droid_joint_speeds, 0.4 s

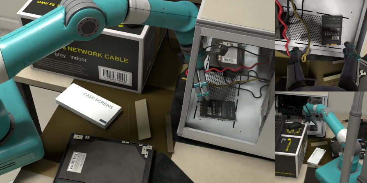R joints 6 62 50 -33 61 110, 650 -110 96, 27 -25 -93, -56 -82 6, 106, tips 0 -64 122, 10 62 123, -10 63 123. Torso joints 451. Camera 108 -675 846, 34 60 -72, 88 -48 2

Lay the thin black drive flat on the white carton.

[0.03, 0.03, -0.06, -0.07, 0.07, 0.19, 0.00, 0.000, 0.000, 0.000, 0.000, 0.000, 0.000, 0.000, 0.000, 0.000, 0.000]
